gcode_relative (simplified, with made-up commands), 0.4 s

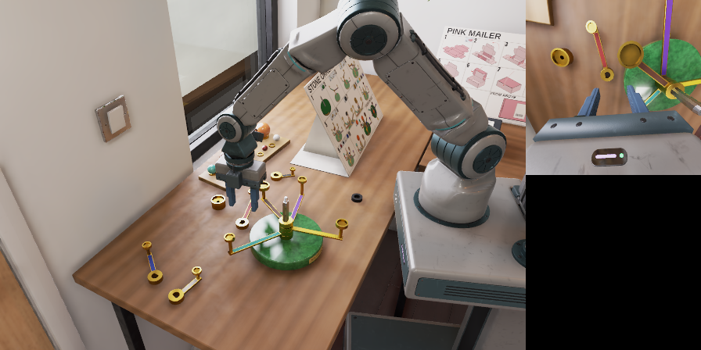R 547 34 89, 0 0 -100, -98 22 0, 50. Base. Camera 338 831 758, 16 -80 -58, -98 -17 -3

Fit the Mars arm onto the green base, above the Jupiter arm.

G91 G1 X7.7 Y-12.0 Z-10.4 A0.1 B-0.1 C-1.0 S49.8
